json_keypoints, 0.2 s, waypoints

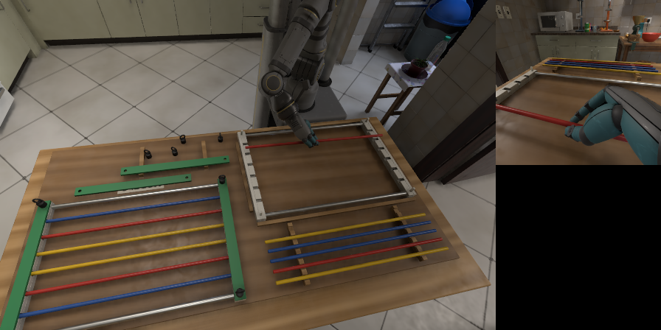R 392 -81 53, 5 71 -70, 99 -10 -3, 0, tips 13 30 104, 13 48 105, 5 36 60. Base. Camera 829 -414 612, -55 16 -82, 19 98 6
{"arm": {"points": [385.8, -166.3, 137.8, 381.9, -80.3, 53.6, 401.8, -82.4, 53.0], "thumb": [12.6, 30.3, 104.5], "index": [13.4, 47.5, 105.4], "middle": [5.2, 35.6, 59.9]}, "base": [0.0, 0.0, 0.000]}

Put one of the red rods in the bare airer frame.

{"arm": {"points": [388.4, -162.8, 123.7, 382.3, -76.9, 39.5, 402.2, -78.5, 38.8], "thumb": [13.5, 32.7, 103.5], "index": [14.2, 44.1, 104.6], "middle": [5.1, 35.4, 59.8]}, "base": [0.3, -0.6, 0.000]}
